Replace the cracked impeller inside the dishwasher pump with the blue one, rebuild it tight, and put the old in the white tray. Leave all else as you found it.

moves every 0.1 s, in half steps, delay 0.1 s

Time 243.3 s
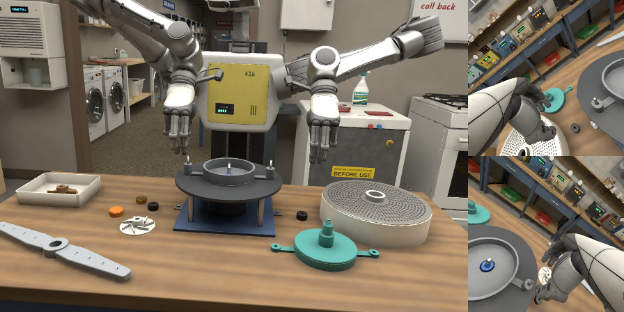C518 R468561453500600500485500401048t513518634i525582636m506583635r489543571e399472511 L557562450500600500506500600039t514477634i526422635m507422635r489457571e636492517

R431552440500524500500 L600500482e546510567
R430564442500524500500 L585498486
R435572446500522500500 L565498489
R443578452497520501500e504546469 L544496492
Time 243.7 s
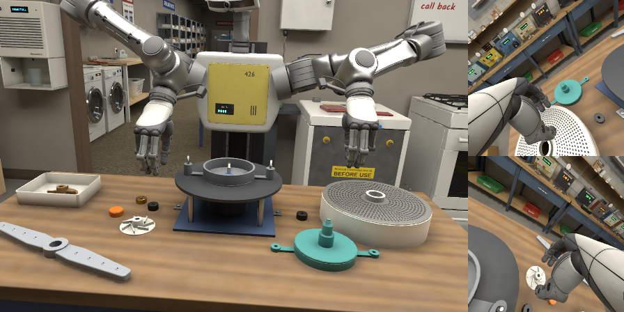C518 R456571442500600501471501404048t513518634i525582636m506583635r489543571e397479509 L573562447500600500506500600039t514477634i526422635m507422635r489457571e643493528

R449582458497518501500e509546467 L527498495
R463574471497512501500 L512498499
R477562482498508499500
R489542495
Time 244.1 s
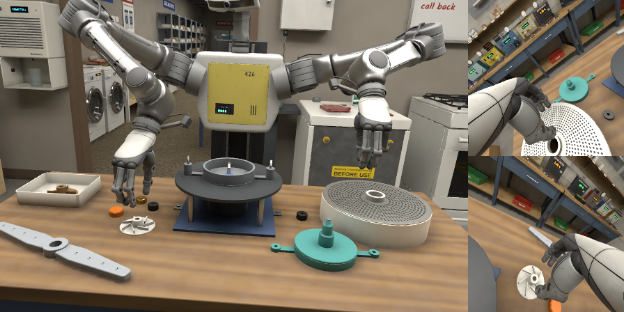C518 R446589434500600501461501408048t513518634i525582636m506583635r489543571e398490502 L578562446500600500506500600039t514477634i526422635m507422635r489457571e645494532

R496524500
R499510502499500502500
R499504502
hold
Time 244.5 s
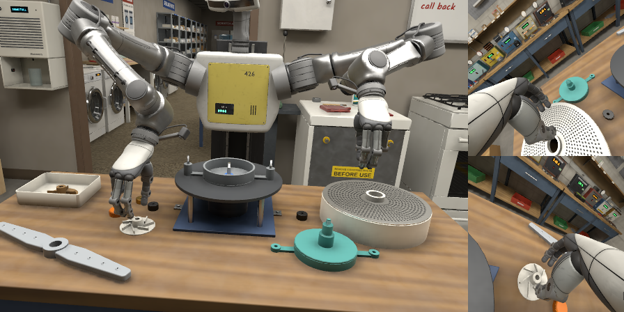C518 R446592434499600500460500408048t513518634i525582636m506583635r489543571e399492501 L578562446500600500506500600039t514477634i526422635m507422635r489457571e645494532

L499498502
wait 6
R499508502t501503500i500496500m500497500
R498518504t501505500i500495500m500495500
R498526504i500495500
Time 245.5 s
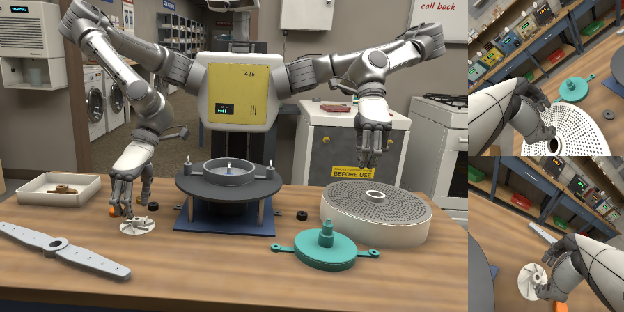C518 R446593434499600500460500408045t514520634i525580636m506581635r489543571e399493500 L578562446500600500506500600039t514477634i526422635m507422635r489457571e645494532

R498528504t501504500i500494500m500496500
R499522502t501503500i500494500m500496500
R499516502t500503500i500494500m500496500
Rt501503500i500494500m500496500
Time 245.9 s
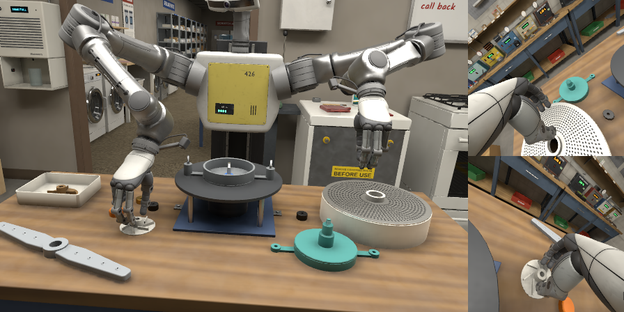C518 R446599434499600500460500408033t514525634i525573636m506575635r489543571e399496498 L578562446500600500506500600039t514477634i526422635m507422635r489457571e645494532

R499504502t501503500i500494500m500496500
Rt501504500i500494499m500496500
Ri500494499m500496500
Rt501504500i500495500m500496500
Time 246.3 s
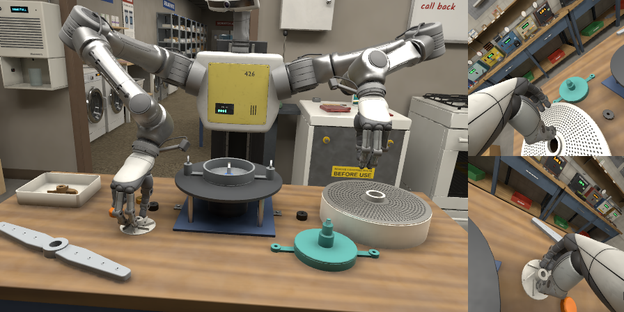C518 R446599434499600500460500408024t515528634i525566635m506571635r489543571e400496498 L578562446500600500506500600039t514477634i526422635m507422635r489457571e645494532

Rt500499500m500496500
Ri500502500m500496500
Rm500496500
Rm500496501
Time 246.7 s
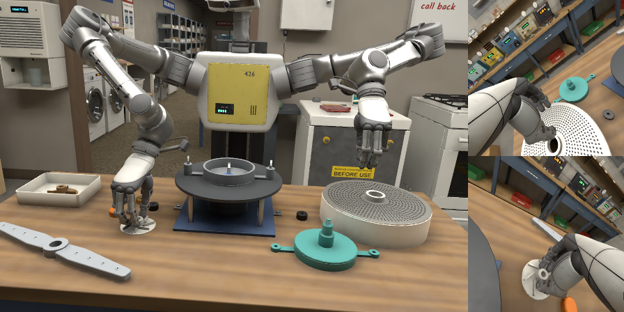C518 R446600434499600500460500408021t515527634i526564635m506566635r489543571e400496498 L578562446500600500506500600039t514477634i526422635m507422635r489457571e645494532

Rm500496500
R499492502m500496500
R499478502t500501500m500499500
R498456504t501507499i500498499m500498499r500500499
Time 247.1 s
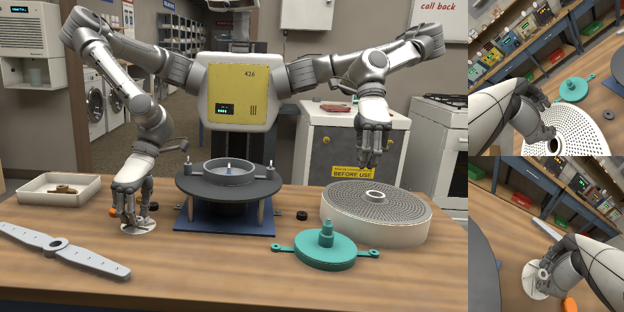C518 R446599434499600500460500408021t515527634i526566635m506562636r489543571e399495499 L578562446500600500506500600039t514477634i526422635m507422635r489457571e645494532

R500438504t501509498i499497499m500498498r500500497
R505422504t501508498m500497498e497458521
R512414508500498500500t500507499i499496500m500496499r500500497e498454521
R528410516500494500500t500508498i500495499m500495498r500500497e503452521
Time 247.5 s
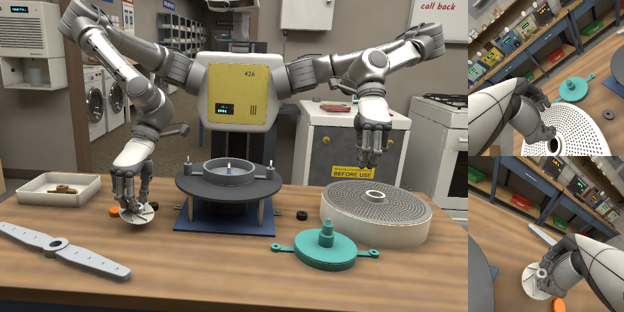C518 R446586434499600500460500408017t515531633i525565635m506562635r489543569e398487503 L578562446500600500506500600039t514477634i526422635m507422635r489457571e645494532

R546414524501490498500t500509498m500494498r500500497e512456517
R563420531501488498500t500511497i499495498r500500497
R572426535500486500500t501512497m500494497r500501497
R577430538502484501500t501514496i499495498m499493496r500501497
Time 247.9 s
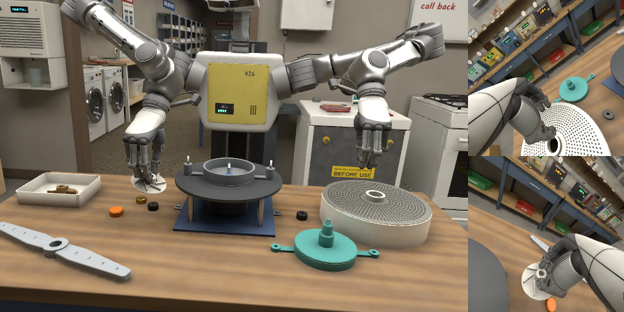C518 R457569439500600500467500406016t515531634i525564635m507561635r489544565e401477507 L578562446500600500506500600039t514477634i526422635m507422635r489457571e645494532

R581438539502484501500t501515496i499494498r500501497
R586450542500484500500t501516496m499492496
R592466545500482500500t501515496i499495499r500501498
R594480545501482498500t501514496m500491496e556480485
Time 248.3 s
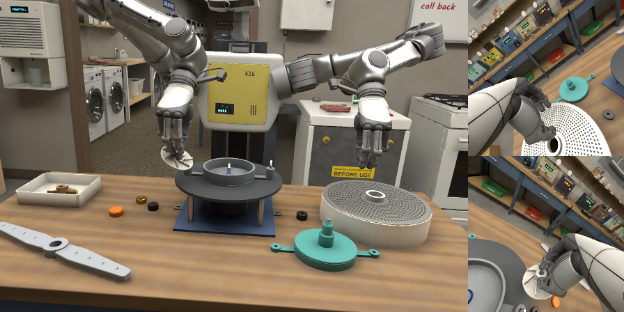C518 R474557447499600500478499402013t516532634i525561634m506563635r489545562e409471506 L578562446500600500506500600039t514477634i526422635m507422635r489457571e645494532

R594494545501482498500t501514496r500502499
R582510542501484498500t501512497i500498499m500491497
R568520535500486500500t501512497
R550528526500490500500t501513496i499497499m500490496
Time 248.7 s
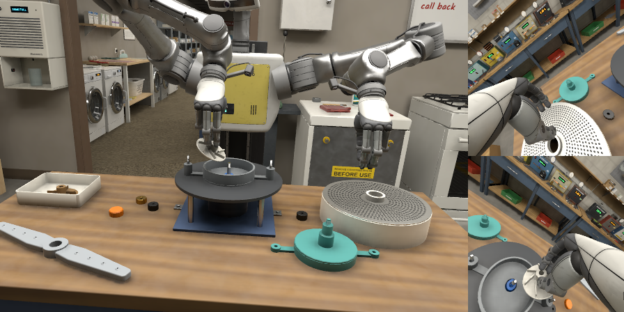C518 R491557454499600500489500401012t516533634i525560634m507563636r489547560e419469504 L579562446500600500506500600039t514477634i526422635m507422635r489457571e645494531

R533532518501494498500t501513496
R516524512t501513496
R504514506t501513496
R498506504t501513496
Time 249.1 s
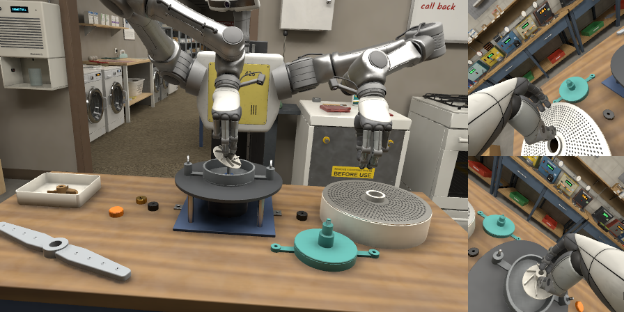C518 R499563458500600500494500400012t516533634i525561634m507563636r489547560e425471500 L578562446500600500506500600039t514477634i526422635m507422635r489457571e645494531

Rt501513496
Rt501513496
Rt501513496
R497498501498498499500t501513496
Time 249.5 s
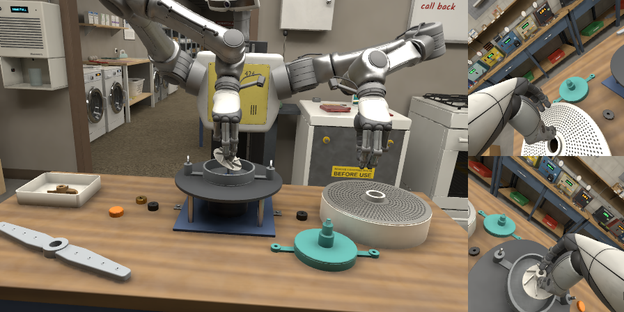C518 R499564458500600500494500400012t516533634i525561634m507563636r489547560e426471499 L578562446500600500506500600039t514477634i526422635m507422635r489457571e645494531

R494498504494498488500t501513496
R491498505492500476500t501513496
R488498506490502471500t501513496
R489498504490500471500t501513496
